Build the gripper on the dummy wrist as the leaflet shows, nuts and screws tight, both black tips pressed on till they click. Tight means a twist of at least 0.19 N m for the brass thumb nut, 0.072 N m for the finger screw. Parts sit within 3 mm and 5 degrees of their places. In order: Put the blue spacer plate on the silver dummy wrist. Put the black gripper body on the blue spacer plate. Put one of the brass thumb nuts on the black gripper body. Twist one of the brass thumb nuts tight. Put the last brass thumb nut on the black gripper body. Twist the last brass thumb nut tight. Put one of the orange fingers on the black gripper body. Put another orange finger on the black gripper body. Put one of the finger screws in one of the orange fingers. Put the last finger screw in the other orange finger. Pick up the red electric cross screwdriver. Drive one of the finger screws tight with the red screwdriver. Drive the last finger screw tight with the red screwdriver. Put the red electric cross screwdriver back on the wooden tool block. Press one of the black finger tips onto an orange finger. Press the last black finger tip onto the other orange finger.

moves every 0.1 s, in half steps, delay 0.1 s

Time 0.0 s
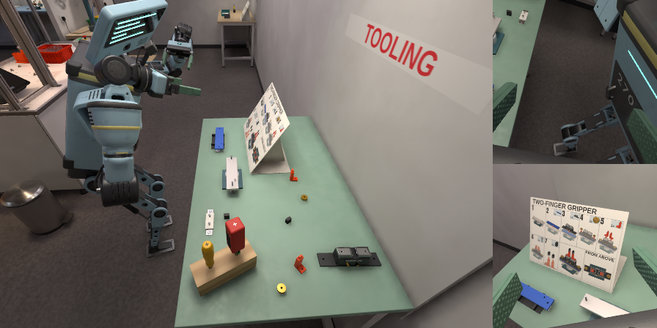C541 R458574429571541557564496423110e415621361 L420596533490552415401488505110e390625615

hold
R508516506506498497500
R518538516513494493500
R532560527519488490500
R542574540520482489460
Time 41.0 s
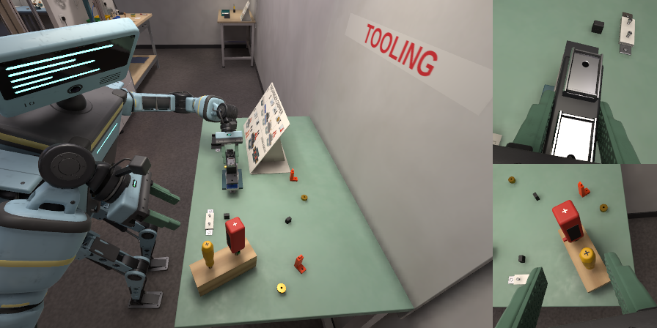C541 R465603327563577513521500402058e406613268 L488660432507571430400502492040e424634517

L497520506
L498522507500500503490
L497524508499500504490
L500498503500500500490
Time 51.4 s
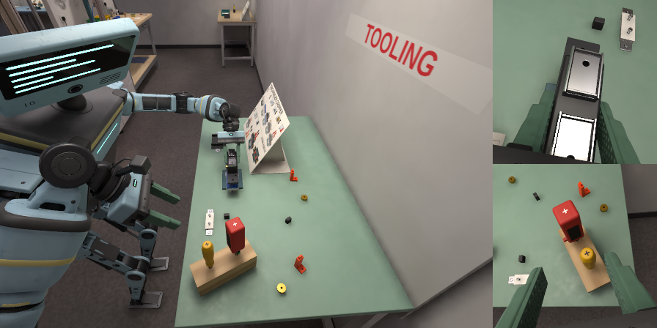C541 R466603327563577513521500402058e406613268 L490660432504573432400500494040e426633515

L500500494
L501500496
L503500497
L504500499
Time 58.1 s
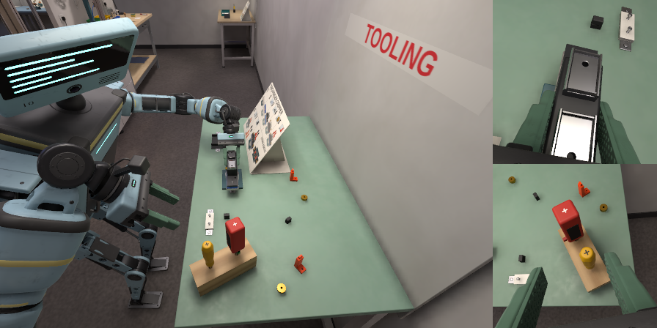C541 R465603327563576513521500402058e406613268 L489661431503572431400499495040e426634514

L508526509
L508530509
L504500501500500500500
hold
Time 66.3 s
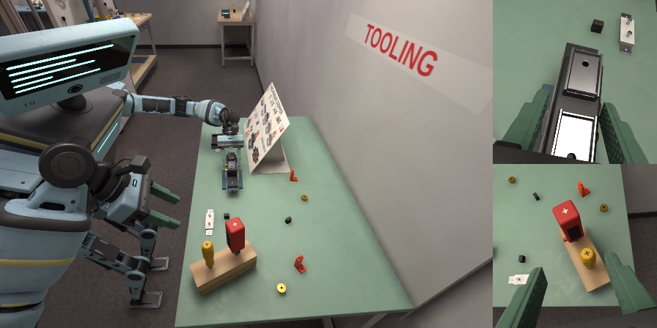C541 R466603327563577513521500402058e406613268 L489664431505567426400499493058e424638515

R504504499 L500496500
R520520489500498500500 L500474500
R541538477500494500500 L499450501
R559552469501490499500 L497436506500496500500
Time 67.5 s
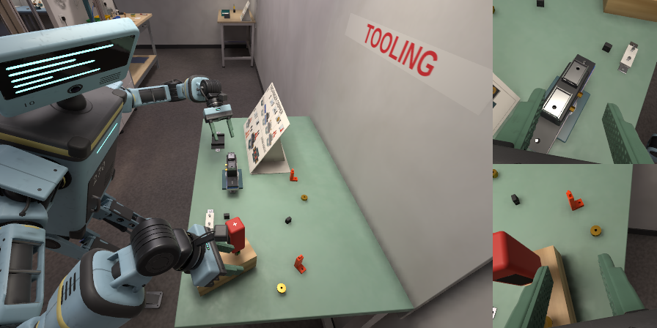C541 R502635313559575528542501409046e407628271 L481635448531570436410499455058e410622535

R575580503500488497500 L469458560503466503500
R572582508500488497500 L468460562503466503500
R569582514500490500500 L468462562501466501500
R563578517500492500500 L466462563501466501500
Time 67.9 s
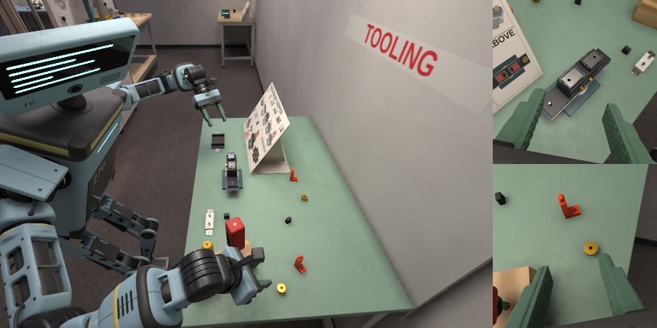C541 R518652314557575534551500414046e417636281 L474625462546572448425499433058e398616543

R558572519500492497500 L466464563503466503500
R545558515500494497500 L466464563503466503500e447466523
R531542512500496500500 L466466563503466503500e452472519
R517520509 L465466562501466504500e456478515
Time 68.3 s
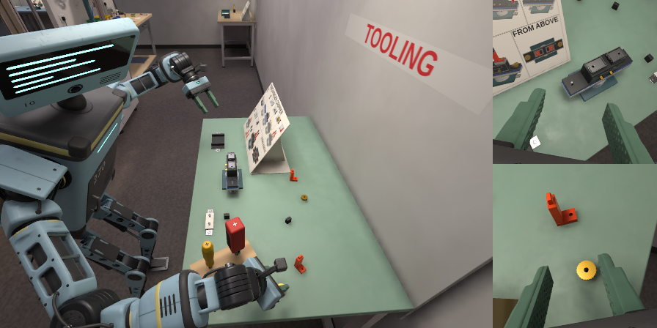C541 R529666317556574537555500416046e423640288 L467618474556573461443500418058e389611547

R506508506 L466468560501466504500
R503496500500500497500 L468466559503466503500
L469470557501466504500
L472470552500466503500
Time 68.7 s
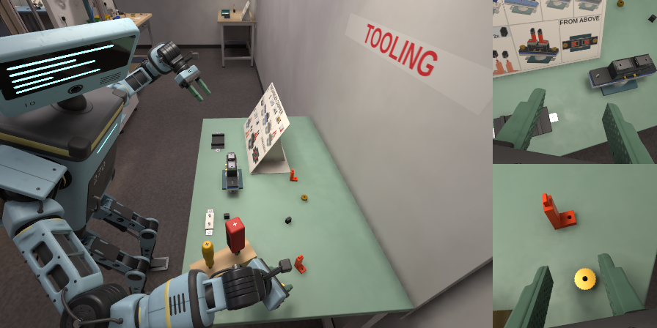C541 R531668318556574538556500417046e425641290 L459610487562575478466500406058e380607550

L475474546501470501500
L482480536501476501500
L487486527500484503500
L494492514500492503500
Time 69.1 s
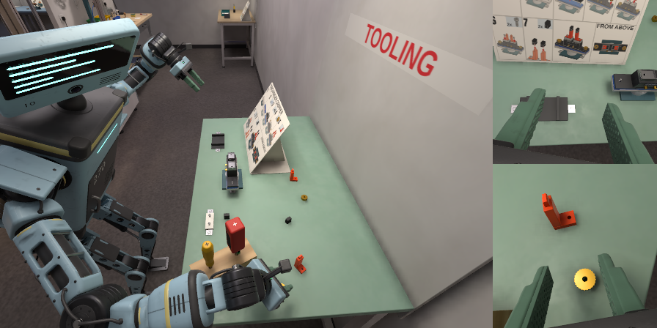C541 R531668318556574538556500417046e425641290 L454605497565576492488500401058e376605551

hold
L500500500
hold
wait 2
R504520499
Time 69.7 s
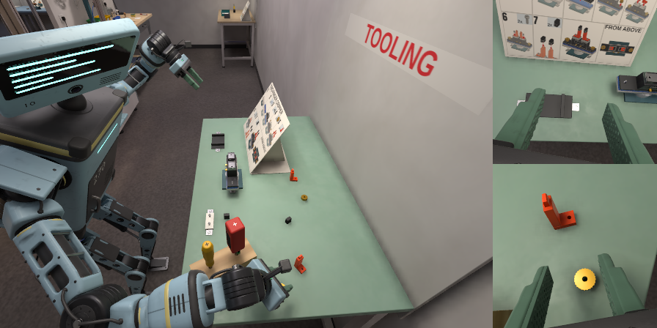C541 R531668318556574538556500417046e425641290 L453604499564577495492500400058e376604551

R507540499
R506548500
R504544499
R501540499499500501500
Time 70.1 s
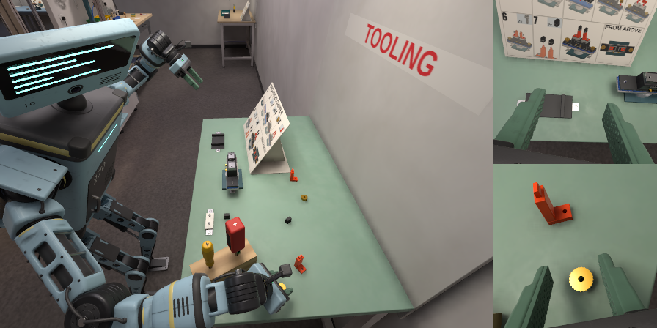C541 R532675318556574538556500417046e425643292 L453604499564577495492500400058e376604551

R500532500
R499518501
R500506500
hold
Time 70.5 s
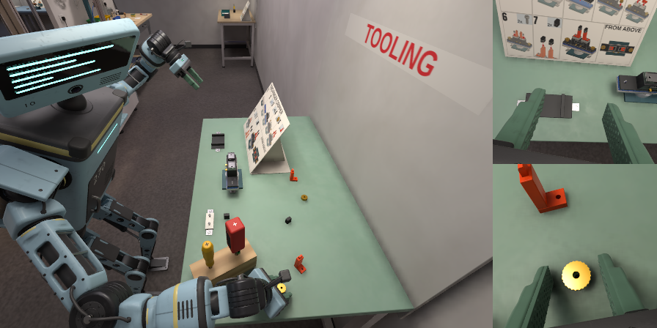C541 R533681317555574537556500417046e425645293 L453604499564577494492500400058e376604551

R500502500
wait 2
R500502500500500500460
R500502500500500500460
R501502499500500500462
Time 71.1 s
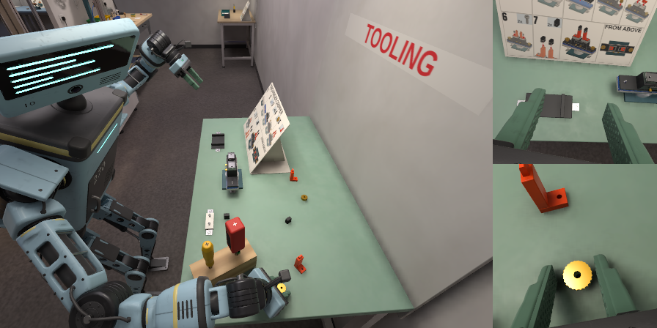C541 R532681318555574538556500417031e425645293 L453604499564577494492500400058e376604551

hold
R501502499
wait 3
R500478500
R504454501
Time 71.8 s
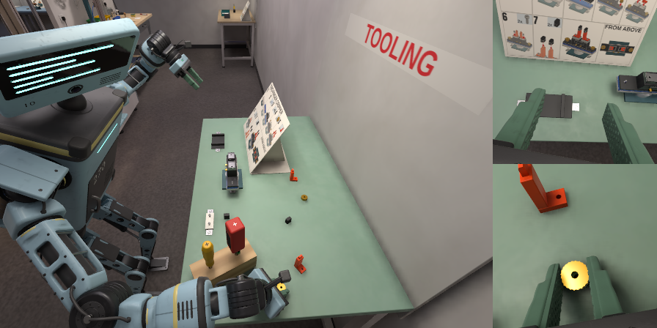C541 R533681317555574538556500417024e425645293 L453604499564577494492500400058e376604551

R515434510
R527430519
R539424529
R543418539
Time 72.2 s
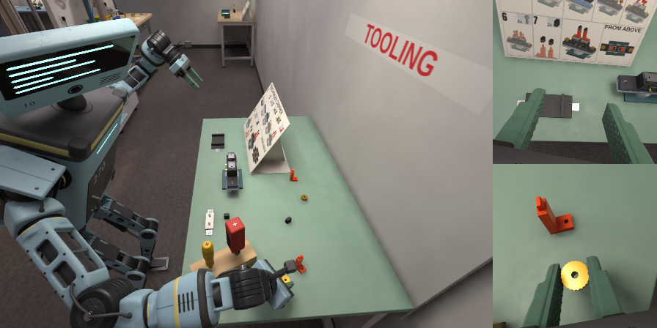C541 R537667320555574538556500417024e432638296 L453604499564577495492500400058e376604551

R539416549499500499500
R531418556
R514424567
R500432575
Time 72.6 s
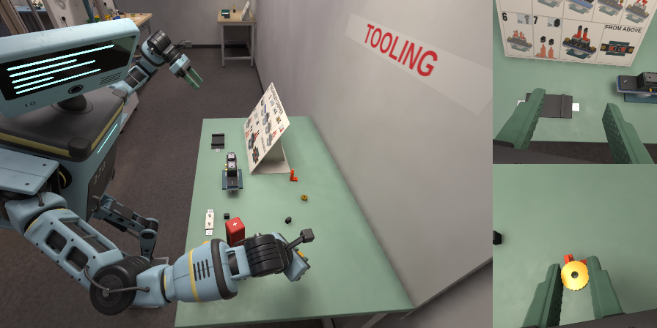C541 R544651330556574538556500417024e439630303 L453604499564577495492500400058e376604551

R482446582
R467460587
R453474587
R446484585
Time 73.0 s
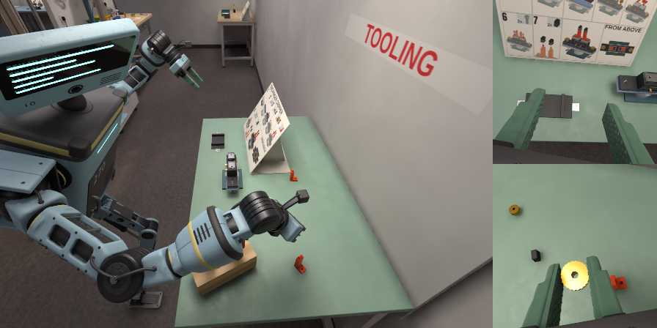C541 R540639347556574537556499417024e441627306 L453604499564577495492500400058e376604551

R439494581
R435502579
R432510577
R432514577
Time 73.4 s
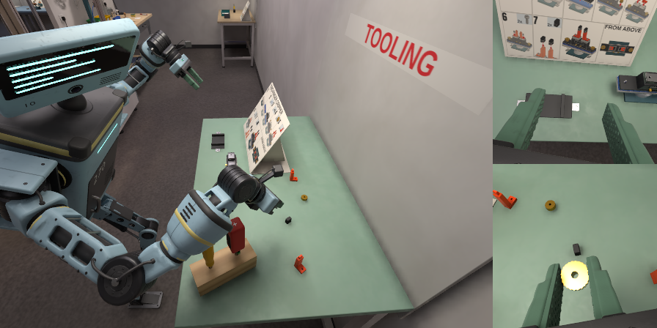C541 R527638366556574537556499417024e440631305 L453604499564577494492500400058e376604551

R429518574500500500500
R428524572
R428526569
R429528568
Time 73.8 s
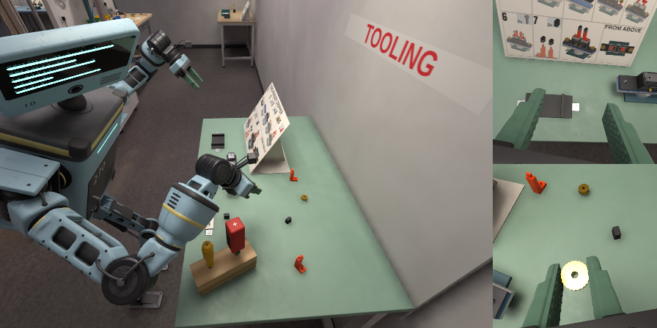C541 R509643384556574537556499417024e439638308 L453604499564577494492500400058e376604551

R429532568
R431536567
R434536561
R441534554
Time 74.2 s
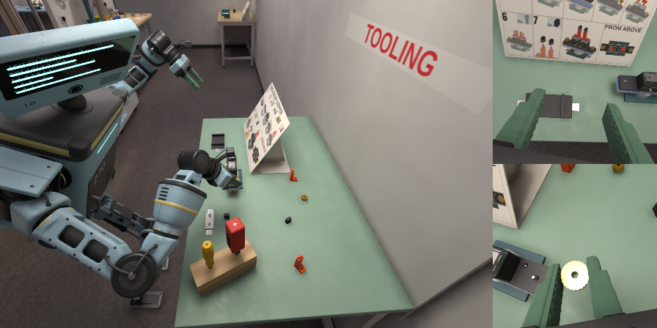C541 R496649397556574537556499417024e439643313 L453604499564577495492500400058e376604551

R454528542
R467520532
R483510517
R494504506
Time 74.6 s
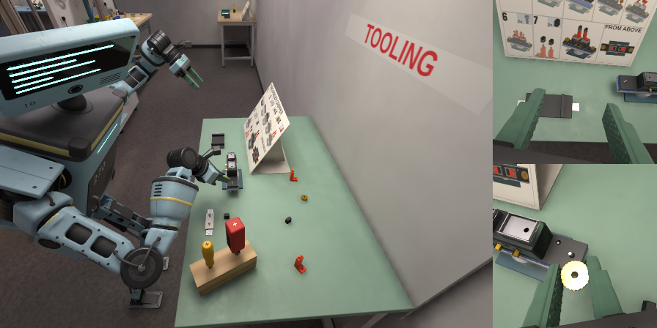C541 R484656407556574537556499417024e439648319 L453604499564577495492500400058e376604551

hold
hold
R524510513503500500500
R543520525
R539526523501500501500
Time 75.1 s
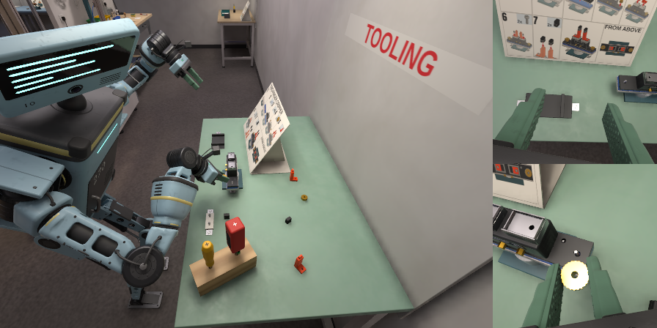C541 R486657408556574538556500417024e439648320 L453603499564577494492500400058e376604551

R525524515503500500500
R513516507
R504506504
R501502501
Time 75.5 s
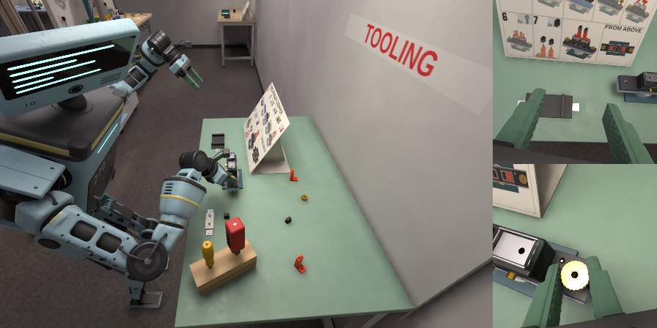C541 R493662412555574539556502417024e439650323 L453604499564577495492500400058e376604551

hold
hold
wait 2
R499502499497500500500
R499506499
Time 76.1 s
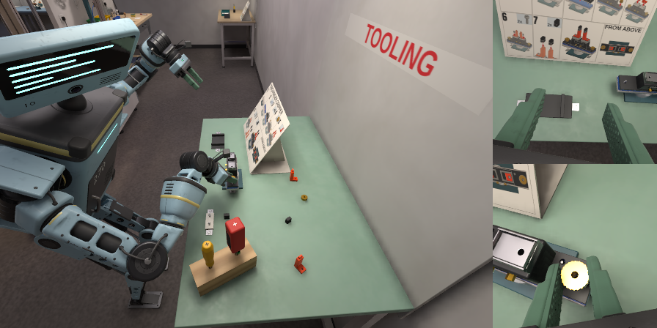C541 R493662412555574539556502417024e439650323 L453604499564577494492500400058e376604551

R500508500
R500510500
R500510500
R500512500
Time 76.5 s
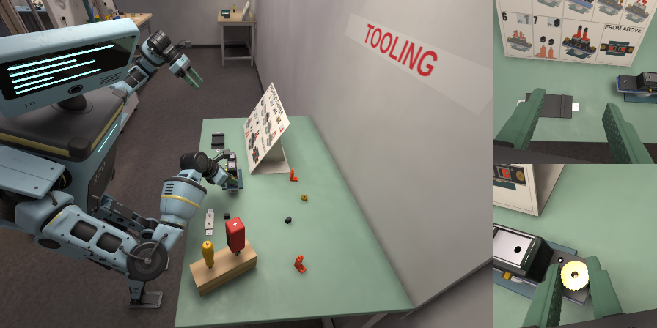C541 R493664412555574538556501417024e439650323 L453604499564577494492500400058e376604551

R500500500
hold
hold
hold
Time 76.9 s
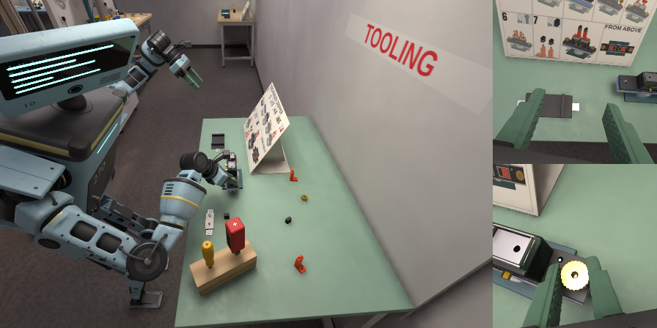C541 R493664412555574538556501417024e439650323 L453604499564577495492500400058e376604551

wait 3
R501502501
R503504503
hold
R500504503
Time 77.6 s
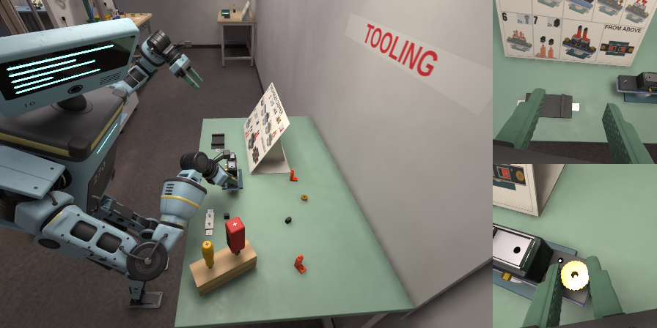C541 R493664412555574538556501417024e439650324 L453604499564577494492500400058e376604551

R499500501
R497498500
R496498499
R497500497
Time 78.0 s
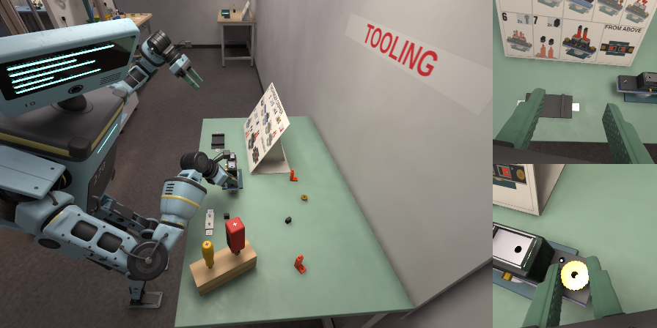C541 R493664412555574538556501417024e439651324 L453604499564577494492500400058e376604551

R497500497
R496500496
R497500494
R499500493
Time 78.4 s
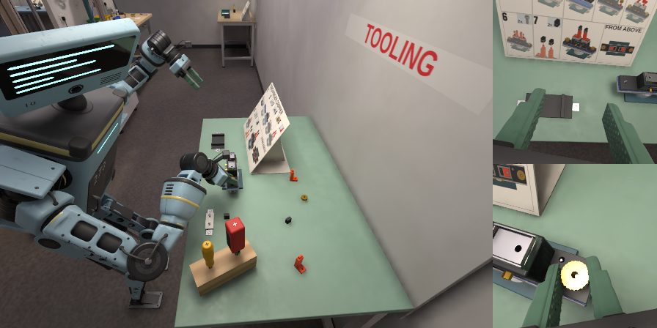C541 R493664412556574538556501417024e439651323 L453604499564577494492500400058e376604551

R500500494
hold
R501500496
R503500497
hold
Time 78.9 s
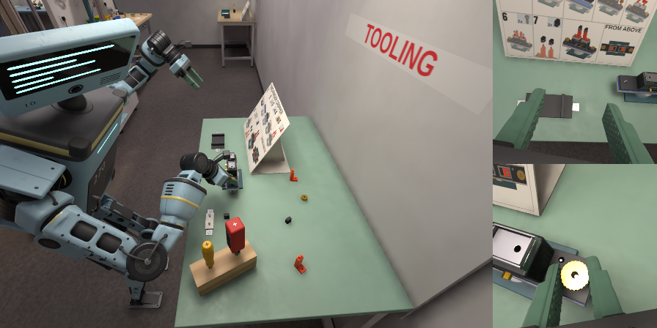C541 R493664412555574538556501417024e439651323 L453604499564577494492500400058e376604551

R501500499
hold
R499500499
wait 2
R499502499
R499504499
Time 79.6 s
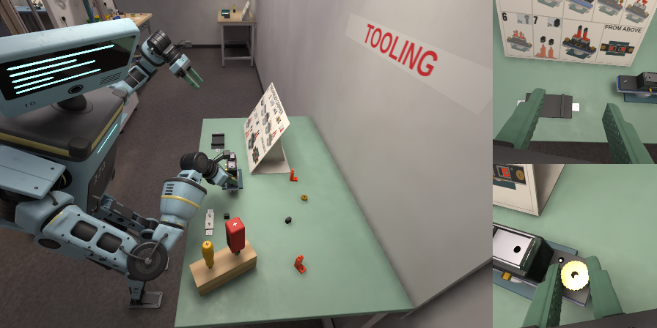C541 R493664412555574538556501417024e439651324 L453604499564577494492500400058e376604551

R499506496501500501500
R499508496
R500512497
R499512496
